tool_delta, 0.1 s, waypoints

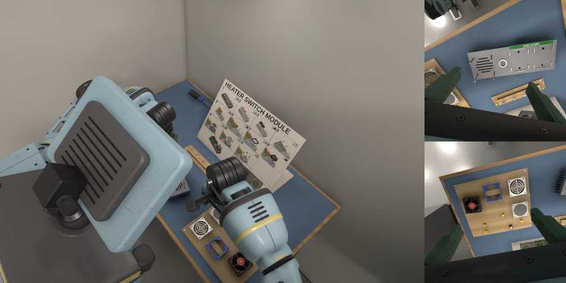R 50 735 346, 0 100 0, -64 0 77, 110. L -132 801 593, 0 100 0, -3 0 100, 106. Base. Camera 973, 3 76 64, 100 -4 0

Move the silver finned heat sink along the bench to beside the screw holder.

R500500500 L500512514499500534500 B500500500
